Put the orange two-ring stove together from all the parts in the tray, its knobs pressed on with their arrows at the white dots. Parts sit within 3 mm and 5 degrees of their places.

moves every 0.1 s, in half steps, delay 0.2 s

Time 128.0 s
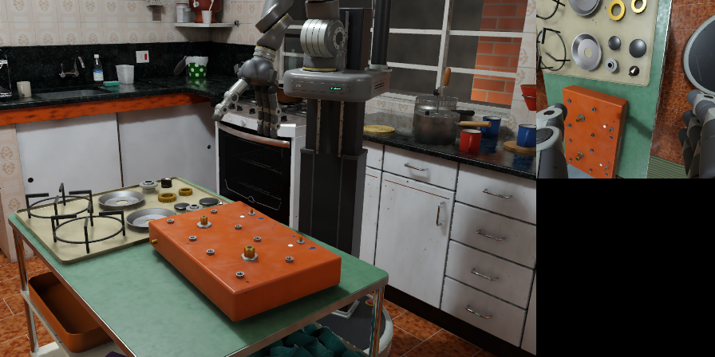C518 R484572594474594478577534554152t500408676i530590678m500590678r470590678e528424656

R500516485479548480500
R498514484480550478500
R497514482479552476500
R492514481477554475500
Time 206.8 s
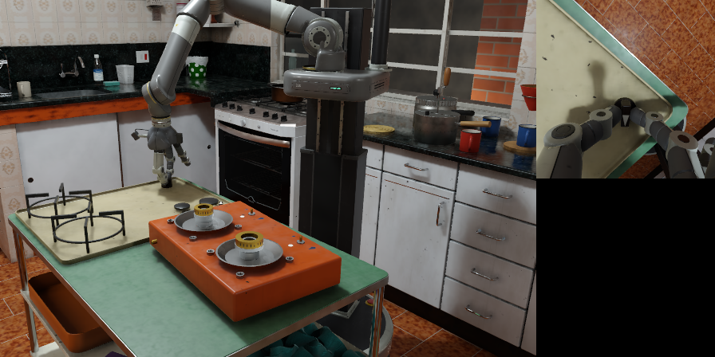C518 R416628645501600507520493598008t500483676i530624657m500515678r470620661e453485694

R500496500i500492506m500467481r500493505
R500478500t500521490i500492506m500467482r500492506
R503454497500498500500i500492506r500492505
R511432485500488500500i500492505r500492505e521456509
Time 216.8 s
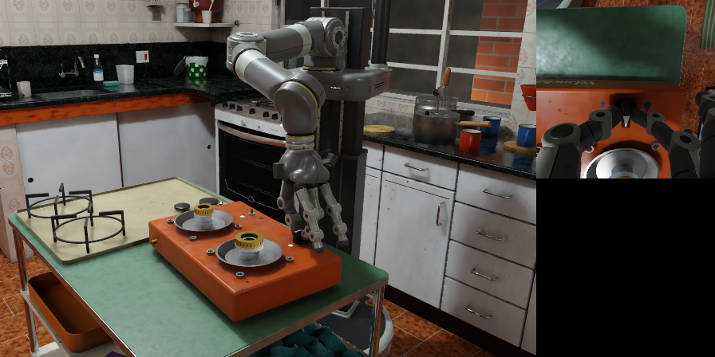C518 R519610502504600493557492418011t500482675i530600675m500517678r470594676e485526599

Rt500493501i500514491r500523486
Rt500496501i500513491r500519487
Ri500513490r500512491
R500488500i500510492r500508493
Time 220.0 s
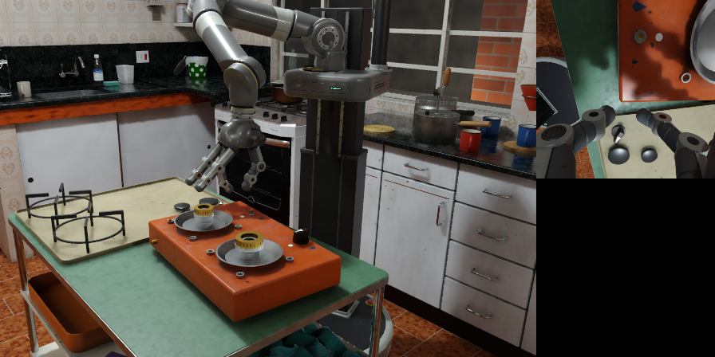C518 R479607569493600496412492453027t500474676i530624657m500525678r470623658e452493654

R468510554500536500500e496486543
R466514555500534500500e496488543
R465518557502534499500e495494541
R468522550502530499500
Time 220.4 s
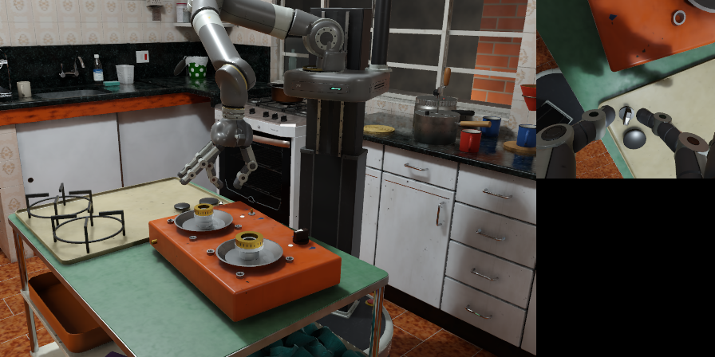C518 R472610581493600498403493478027t500474676i530624657m500525678r470623658e451490663

R478528537500522500500
R489524522500512500500
R497512508
hold
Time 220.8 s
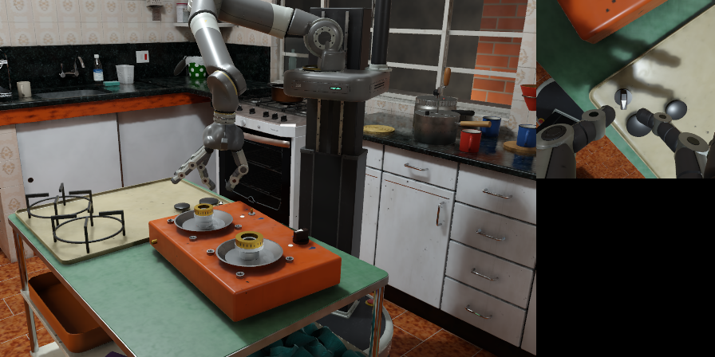C518 R467615590493600499400493496027t500474676i530624657m500525678r470623658e450491669

hold
hold
R499512498500498500500
R499528498500496500500
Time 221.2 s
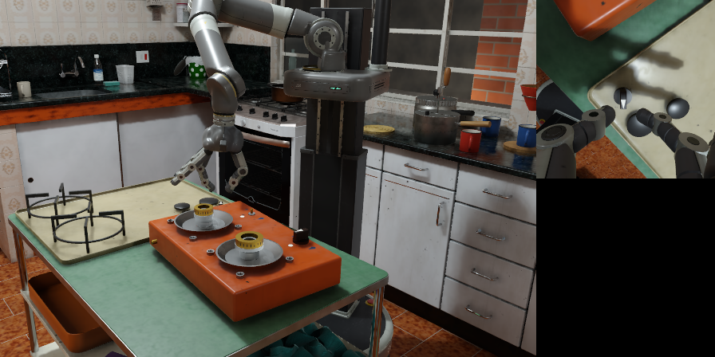C518 R467615590493600500400493496027t500474676i530624657m500525678r470623658e450491669

R499542498500494500500e493534492
R500546500e491540495
R500542500500498500500e493532494
R500532500e495524493
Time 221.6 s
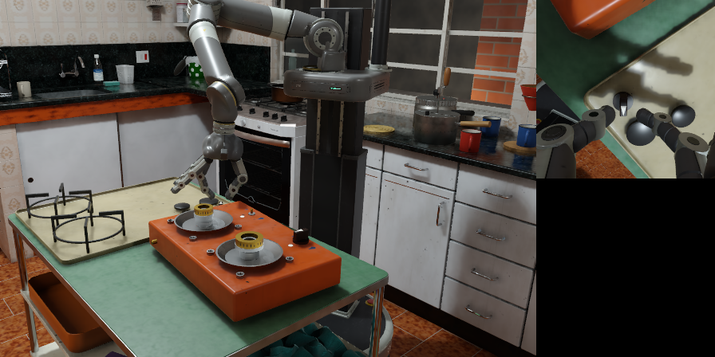C518 R467624589493600500400493493027t500474676i530624657m500525678r470623658e448497667

R500516500
hold
hold
Rt500504500m500497500
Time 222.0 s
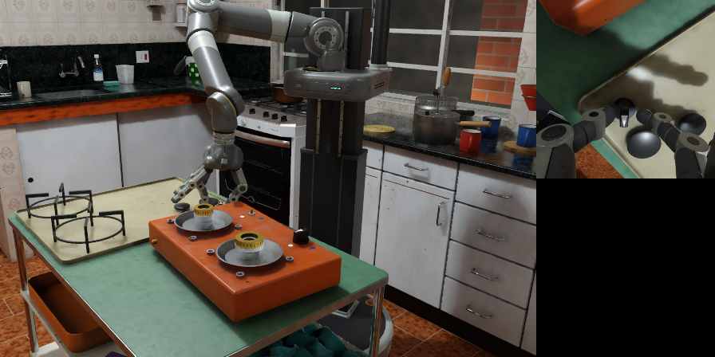C518 R466628589493600500401493492027t500474676i530624657m500525678r470623658e448501666

Rm500496500
Rt500504500
Rt500504500m500496500
Rt500504500m500496500
Rt500504500m500496500
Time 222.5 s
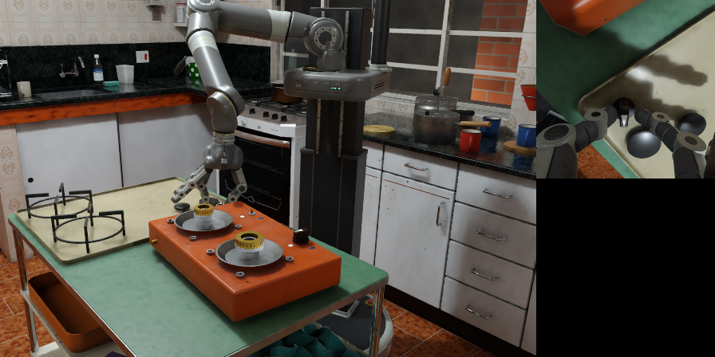C518 R466628589493600500401493492019t500478676i530624657m500521678r470623658e448501666

Rt500504500m500496500
Rt500504500m500496500
Rt500504500m500496500
Rt500504500m500496500
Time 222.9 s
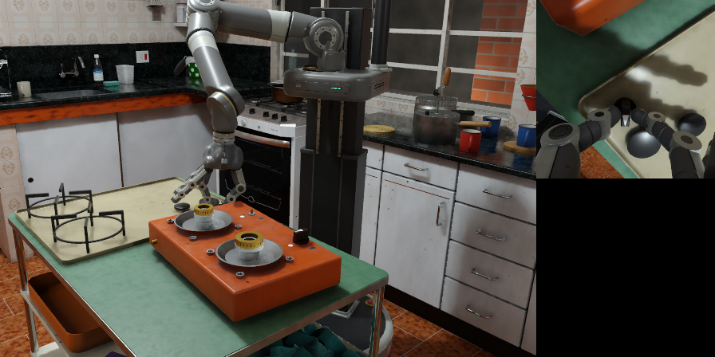C518 R466628589493600500401493492010t500483676i530624657m500516678r470623658e448501666

Rt500507497i500499501m500489495r500499500
Rt500515493i500495504m500476488r500496503
R500498500t500522489i500491507m500466481r500493506
R502480499t500521489i500492507m500468482r500493505
R501458497500498500500t500521489i500492506m500467482r500495504
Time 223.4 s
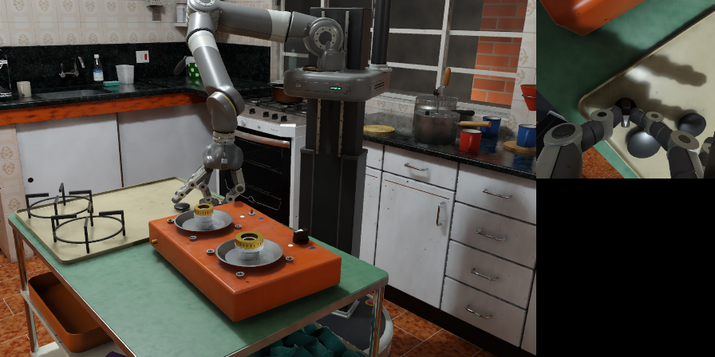C518 R466628589493600500401493492006t500485675i530619661m500514677r470616664e448500666

R506436489501488502500t500521490i500492506r500495503e507460508
R511426480500476500500i500492505r500494504
R513438473500468500500i500492505r500496503
R516460470500466500500i500492505
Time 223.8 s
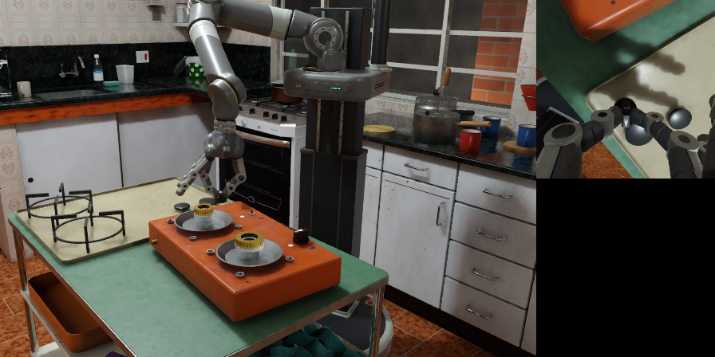C518 R468615587493600498402493483005t500486675i530610668m500514677r470608671e449492667

R518476469500464500500i500492504
R516482470500464500500e499510487
R514486471500464500500e497516488
R512490471500466500500i500495502e497516488
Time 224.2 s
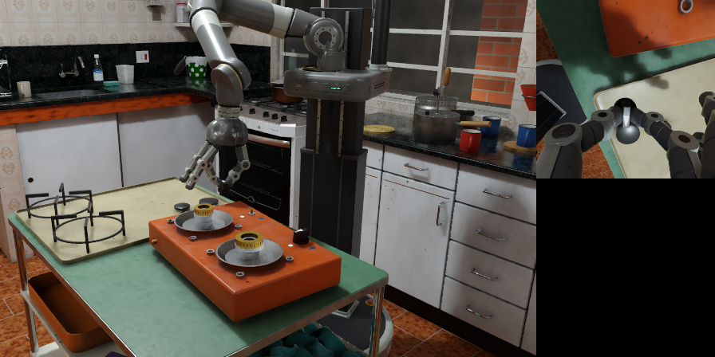C518 R471609581493600497409492460005t500486675i530601673m500514677r470607671e450490665

R513492473500466500500
R515494474500464500500
R515494472500464500500
R513494473500466500500
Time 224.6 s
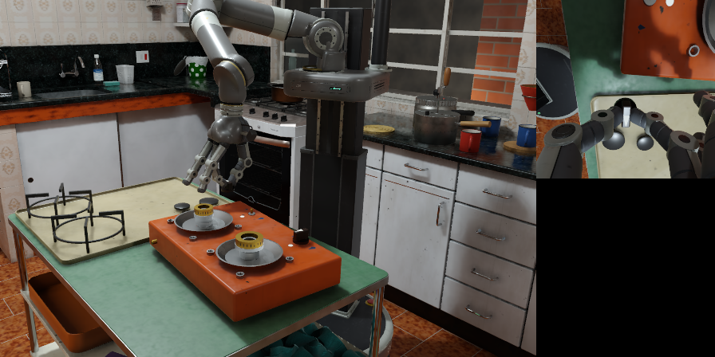C518 R474606575494600495423492437005t500486675i530596675m500514677r470608671e450493663

R514492475500464500500e496522491
R514492475498464501500e496524491
R514494475498466501500
R513494473500466500500
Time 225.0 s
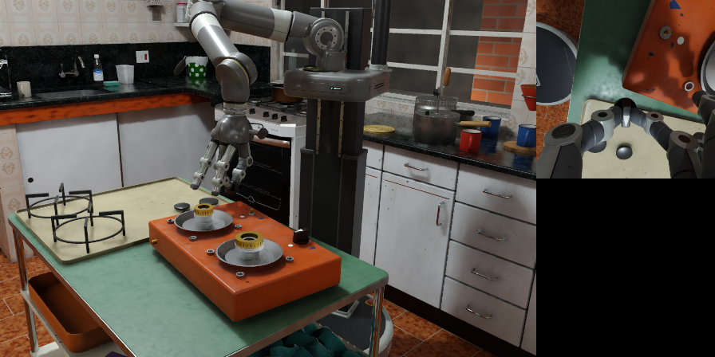C518 R477605568496600493446492416005t500486675i530596676m500514677r470608671e449498659

R513492473500464500500
R514492475500464500500
R514494477500464500500e500522485
R514494475500464500500
